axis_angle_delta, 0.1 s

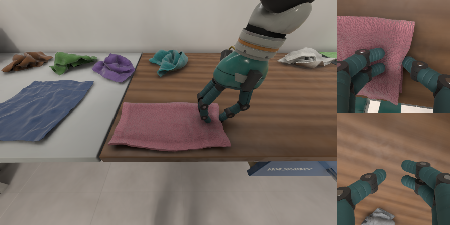R 420 -380 942, 0 0 -100, -34 94 0, 20, tips 0 -19 145, 12 19 147, -12 18 146. L 395 -116 819, 0 12 -99, 0 -99 -12, 23, tips 0 20 145, 12 -20 146, -12 -20 147. Base. Head 0 45. Camera 189 0 1034, 71 0 -71, 0 -100 0

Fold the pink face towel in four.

right position: 0.0 0.0 0.0; thumb: 0.0 -0.1 0.0; index: 0.0 0.1 0.0; middle: 0.0 0.0 0.0
left position: 0.0 0.3 -0.1; rotation: 0.87 0.38 0.30 0.1; gripper: 1.5; thumb: 0.0 -0.4 0.0; index: 0.0 0.4 0.0; middle: 0.0 0.6 0.0
base: 0.0 0.0 0.0
